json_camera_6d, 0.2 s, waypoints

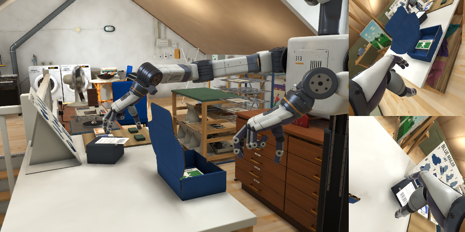R -189 47 1101, -4 93 38, -94 10 -33, 96, tips 15 -13 123, 24 106 124, 6 107 126, -10 40 66, -21 39 60. L 211 99 747, -6 97 25, 96 13 -26, 72, tips 15 -3 125, 24 -90 126, 6 -91 125, -10 -40 66, -22 -39 59. Base. Camera 1264, -3 -98 -22
{"right": {"position": [-0.189, 0.047, 1.101], "rotation": [0.338, 0.367, -0.867, -0.940, 0.096, -0.326], "gripper": 0.096, "thumb": [0.015, -0.013, 0.123], "index": [0.024, 0.106, 0.124], "middle": [0.006, 0.107, 0.126], "ring": [-0.010, 0.040, 0.066], "little": [-0.021, 0.039, 0.060]}, "left": {"position": [0.211, 0.099, 0.747], "rotation": [0.284, -0.222, 0.933, 0.957, 0.127, -0.262], "gripper": 0.072, "thumb": [0.015, -0.003, 0.125], "index": [0.024, -0.090, 0.126], "middle": [0.006, -0.091, 0.125], "ring": [-0.010, -0.040, 0.066], "little": [-0.022, -0.039, 0.059]}, "base": [0.000, 0.000, 0.000]}

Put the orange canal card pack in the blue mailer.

{"right": {"position": [-0.190, 0.047, 1.103], "rotation": [0.338, 0.363, -0.868, -0.940, 0.097, -0.326], "gripper": 0.096, "thumb": [0.015, -0.013, 0.123], "index": [0.024, 0.106, 0.124], "middle": [0.006, 0.108, 0.125], "ring": [-0.010, 0.040, 0.066], "little": [-0.021, 0.039, 0.060]}, "left": {"position": [0.210, 0.098, 0.749], "rotation": [0.284, -0.219, 0.933, 0.957, 0.125, -0.262], "gripper": 0.072, "thumb": [0.015, -0.003, 0.125], "index": [0.024, -0.090, 0.126], "middle": [0.006, -0.091, 0.125], "ring": [-0.010, -0.040, 0.066], "little": [-0.022, -0.040, 0.060]}, "base": [0.000, -0.040, 0.000]}
